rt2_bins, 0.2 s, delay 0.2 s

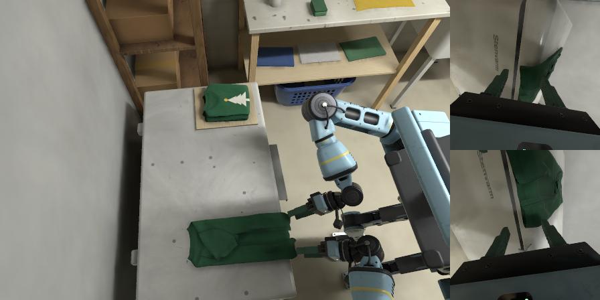R 493 -68 847, 85 11 -51, 50 8 86, 66. L 490 66 850, 85 -13 -50, 50 -6 86, 66. Base. Camera 747 232 1940, -2 -48 -88, -100 9 -3

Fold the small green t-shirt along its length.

0 132 128 128 128 128 128 101 133 127 127 128 128 128 92 128 128 128
